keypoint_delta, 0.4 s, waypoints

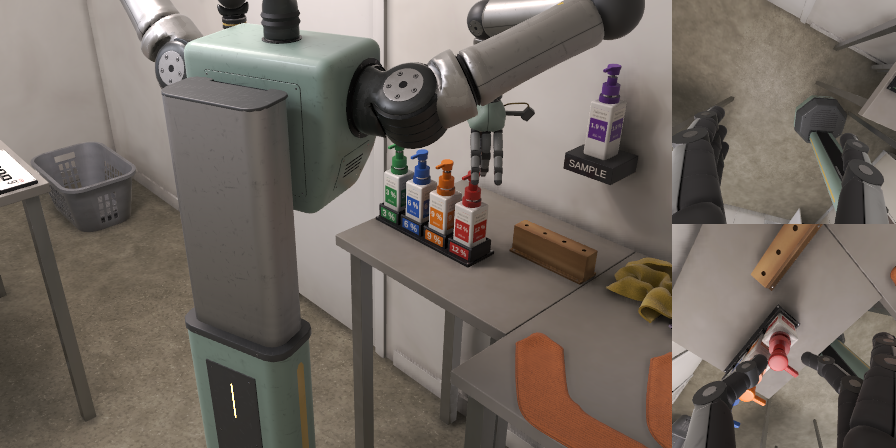R 294 635 1400, 0 100 0, -10 0 -100, 38, tips 0 -28 145, 23 97 134, 0 28 146, -23 97 134. L -260 563 1758, 0 100 0, 85 0 -53, 126, tips 0 76 145, 23 -74 147, 0 -74 147, -23 -74 147. Base. Camera 1720, -2 48 88, 100 3 0

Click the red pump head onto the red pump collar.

R560474448501500522498500478t500489500i500505496m500510500r500505495 L501499499500501500500500500 B500500500
